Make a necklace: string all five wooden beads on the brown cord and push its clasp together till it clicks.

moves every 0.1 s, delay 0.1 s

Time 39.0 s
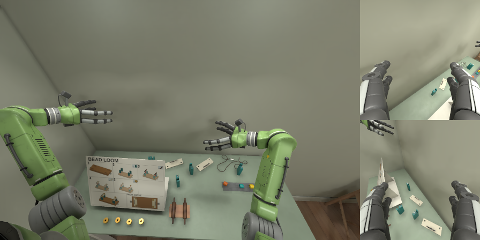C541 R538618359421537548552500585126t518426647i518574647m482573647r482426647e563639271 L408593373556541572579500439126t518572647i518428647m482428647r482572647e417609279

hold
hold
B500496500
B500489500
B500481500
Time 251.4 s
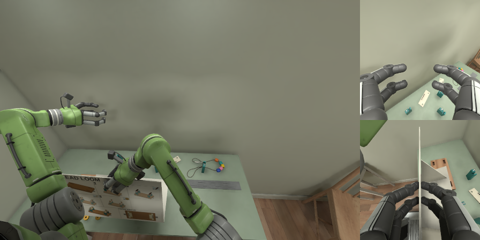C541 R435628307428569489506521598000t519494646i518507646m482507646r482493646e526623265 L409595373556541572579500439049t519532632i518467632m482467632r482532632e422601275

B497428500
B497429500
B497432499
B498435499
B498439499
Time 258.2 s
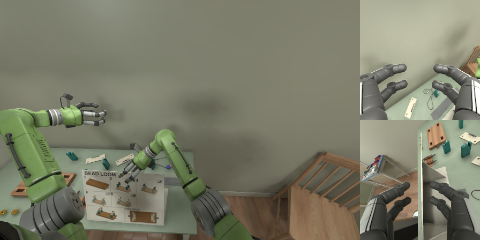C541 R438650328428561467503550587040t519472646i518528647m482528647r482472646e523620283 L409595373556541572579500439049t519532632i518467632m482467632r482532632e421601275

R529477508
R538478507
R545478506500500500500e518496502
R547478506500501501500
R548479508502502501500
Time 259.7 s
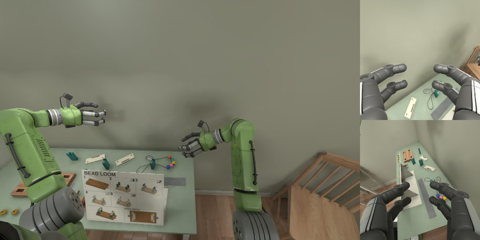C541 R507625349417555514530521593041t519472646i518528647m482528647r482472646e552623270 L409595373556541572579500439049t519532632i518467632m482467632r482532632e421601275

R549493513512512504500
R547493513512511504500
R542494512511510504500
R533495509508509503500
R523496506506506502500
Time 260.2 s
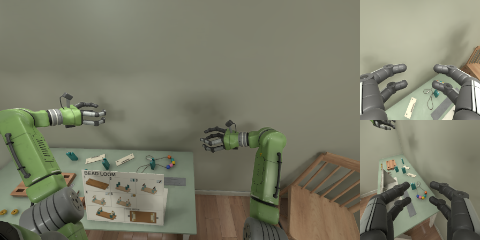C541 R532621357419542541547504588041t519472646i518528647m482528647r482472646e558627265 L409595373556541572579500439049t519532632i518467632m482467632r482532632e421601275

R513498502504503501500
R505498500
R501499499500501500500
hold
hold
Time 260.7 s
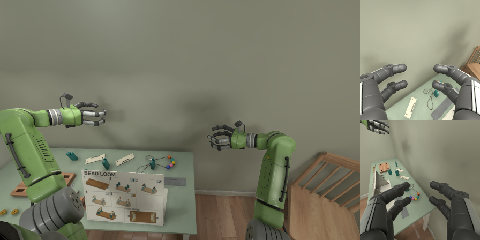C541 R538620359421538549553500585041t519472646i518528647m482528647r482472646e560628264 L409595373556541572579500439049t519532632i518467632m482467632r482532632e421601275

hold
hold
R500500499
hold
hold
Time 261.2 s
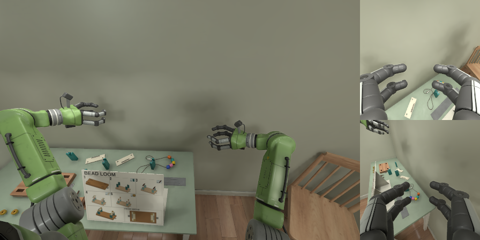C541 R538620359421538549553500585041t519472646i518528647m482528647r482472646e560628264 L409595373556541572579500439049t519532632i518467632m482467632r482532632e421601275

hold
hold
hold
hold
hold
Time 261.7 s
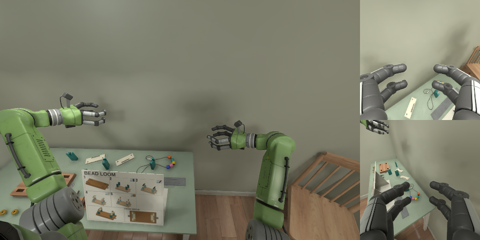C541 R538620359421538549553500585041t519472646i518528647m482528647r482472646e560628264 L409595373556541572579500439049t519532632i518467632m482467632r482532632e421601275

done
